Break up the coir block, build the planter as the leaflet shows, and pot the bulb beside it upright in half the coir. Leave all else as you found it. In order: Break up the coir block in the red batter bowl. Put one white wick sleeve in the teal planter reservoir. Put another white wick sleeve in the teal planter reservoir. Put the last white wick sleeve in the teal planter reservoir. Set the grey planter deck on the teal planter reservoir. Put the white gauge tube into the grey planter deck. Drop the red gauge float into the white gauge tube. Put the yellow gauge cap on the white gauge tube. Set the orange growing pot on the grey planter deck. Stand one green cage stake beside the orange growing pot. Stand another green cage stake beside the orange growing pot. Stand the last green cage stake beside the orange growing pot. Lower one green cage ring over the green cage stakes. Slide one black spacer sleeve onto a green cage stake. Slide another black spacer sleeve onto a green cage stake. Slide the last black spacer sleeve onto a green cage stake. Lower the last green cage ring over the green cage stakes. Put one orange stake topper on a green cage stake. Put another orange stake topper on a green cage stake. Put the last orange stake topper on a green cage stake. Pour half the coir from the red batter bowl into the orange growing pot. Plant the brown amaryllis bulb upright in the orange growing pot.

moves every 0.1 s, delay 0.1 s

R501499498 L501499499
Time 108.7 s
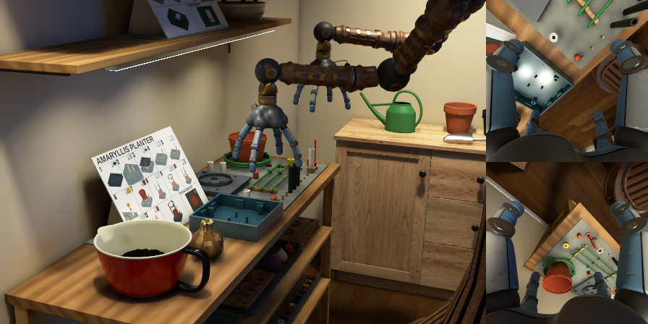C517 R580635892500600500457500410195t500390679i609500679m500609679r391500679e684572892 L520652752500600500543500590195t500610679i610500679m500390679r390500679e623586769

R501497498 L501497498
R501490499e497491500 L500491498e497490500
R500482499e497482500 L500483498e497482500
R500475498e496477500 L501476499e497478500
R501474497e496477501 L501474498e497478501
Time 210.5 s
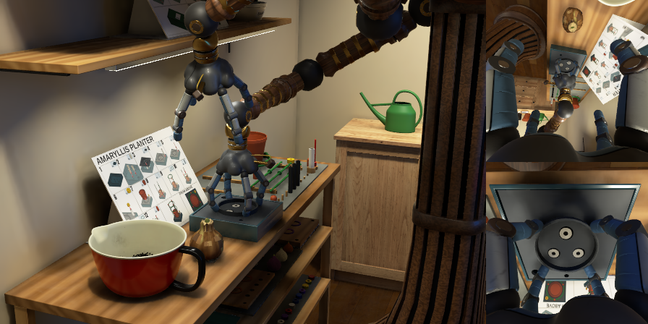C517 R496679721500600500407500463121t500429679i569500678m500569679r429500679e557592804 L482597659508592539418528450195t500610679i610500679m500390679r390500679e560482592

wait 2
R501500500t500514498i480499497m500480497r521500497
Rt500501500i499500500m500500501r500500501
Rt500499500i501500500m500501500r499500500
Rt500499500i501500500m500502500r499500500
R502500501500500500500t500499500i501500500m500502500r499500500
Rt500498500i502500500m500502500r498500500
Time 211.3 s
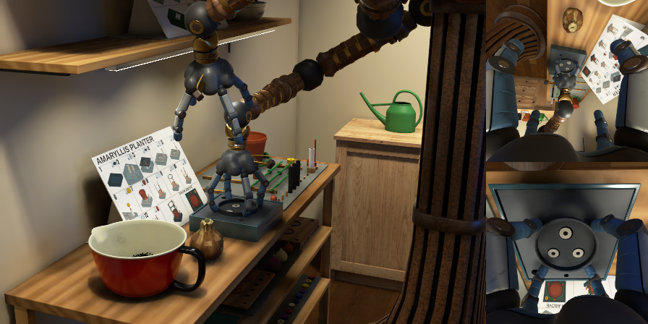C517 R496680721499600500407499463126t500426679i571500678m499571679r426499679e557592804 L482597659508592539418528450195t500610679i610500679m500390679r390500679e560482592

Rt500492500i510500500m500510500r492501500
Ri512500500m500512500r490501500
R501500500t500496500i512500501m501512500r490501500
Ri508500500m501505500r496500500
R502492501m501500500r499500500
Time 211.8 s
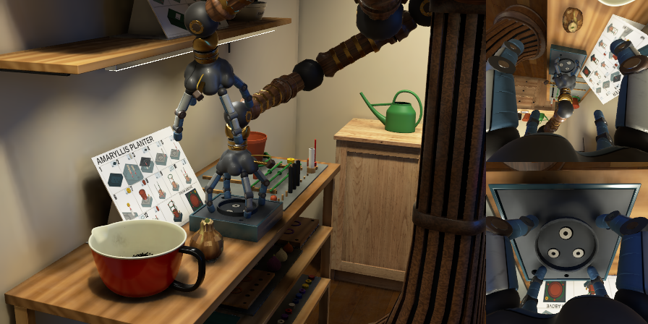C517 R496680721499600500407499463145t500419679i583500679m500583679r417500679e558592805 L482597659508592539418528450195t500610679i610500679m500390679r390500679e560482592

R503476502m500497500r502500500e495490505
R508469512t500507500i494500500m500495500r505500500e497489517
R517474528t500511500i488500500m500490500r511500500e505496533
R525480540t500509500i487500500m500488500r512500500e512502543
R528483546t500505500i487500500m500488500r512500500e516504546
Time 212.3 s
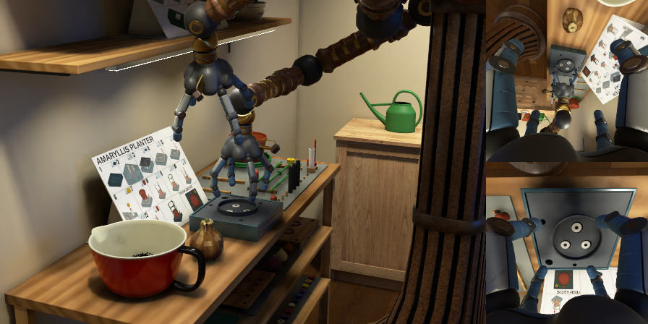C517 R501668729499600500407499463130t500427679i578500679m500577679r423500679e558590814 L482598659508592539418528450195t500610679i610500679m500390679r390500679e560482592

R528485547t500502500i488500500m500488500r512500500e519503545
R528486546t500505500i488500500m500488500r512500500e521502543
R528487547t500511500i488500500m500488500r512500500e523501542
R528489547t500512500i488500500m500488500r512500500e526501541
R528491548t500512500i488500500m500488500r512500500e528500540
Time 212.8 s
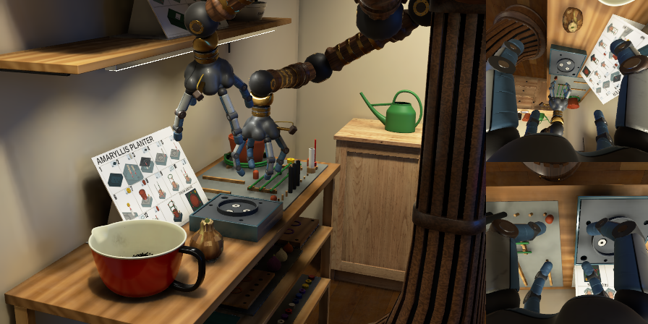C517 R514661752498600499407498463106t500435679i562500679m500560679r439500679e570592841 L482597659508592539418528450195t500610679i610500679m500390679r390500679e560483592

R527493549t500512500i488500500m500488500r512500500e530499539
R527494550t500512500i488500500m500488500r512500500e533498538
R527494550t500512500i488500500m500487500r512500500e535496537
R527494549t500512500i488500500m500487500r512500500e536495536
R527494549t500512500i488500500m500487500r513500500e538494534
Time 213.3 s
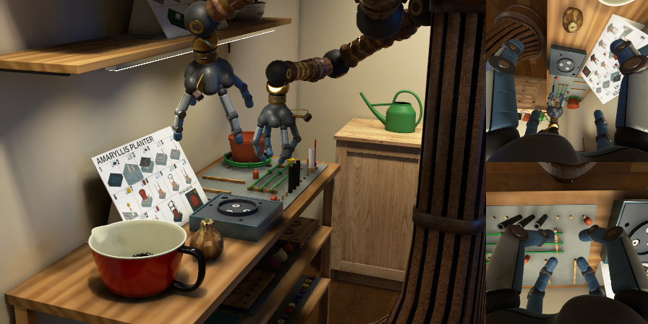C517 R530657781498600500407498463065t500456679i543500679m500541679r459500679e589591864 L482597659508592539418528450195t500610679i610500679m500390679r390500679e560483592

R527494550500499499500t500512500i489500500m500494500r506500500e541492532
R527494550t500505500i495500500m500495500r506500500e542490530
R527494550t500502500r502500500e543488528
R527494549t500505497i492500496m500489496r511500496
R527495549501500499500t500503500i498500500m500499500r502500500
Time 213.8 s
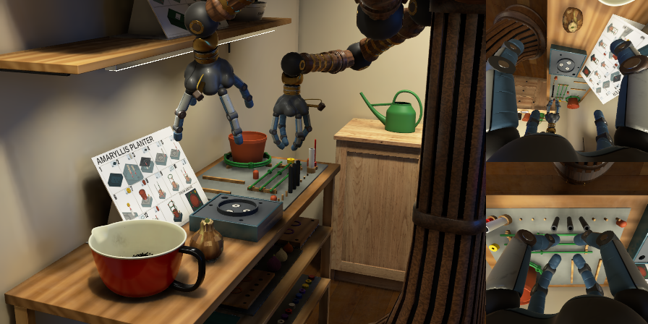C517 R542654805499600499408498462044t500468679i532500679m500531679r469500679e614587882 L482597659508592539418528450195t500610679i610500679m500390679r390500679e560483592

R526496549t500505498i494500498m500494497r507500497
R526498548t500508497i489500496m500489495r511500495e545485517
R527502548t500499501i502500501m500503501r497500501e546485514
R526506548500500499500e547487511
R527510548e546489507
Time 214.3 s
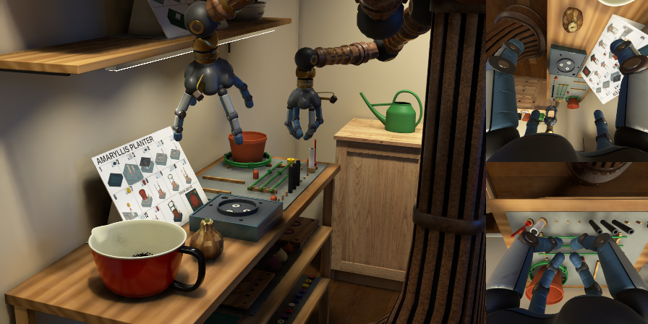C517 R556653832499600500408499461025t500476676i522500675m500520675r480500675e642580893 L482597659508592539418528450195t500610679i610500679m500390679r390500679e560483592

R523515541e538493503
R517522529
R510519516
R504509506
R501501501
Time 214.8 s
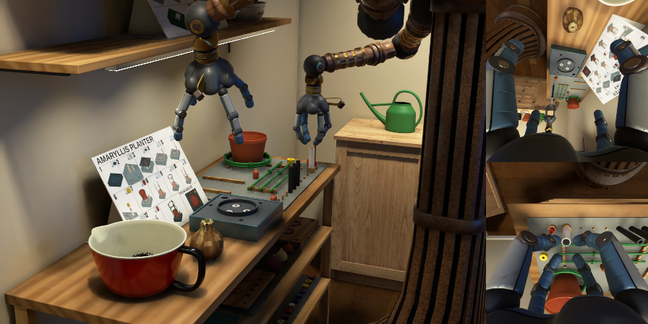C517 R567662851500600499408500461039t500471679i530500679m500529679r471500679e661577894 L482597659508592539418528450195t500610679i610500679m500390679r390500679e560483592

hold
hold
hold
R502513500
R502525500
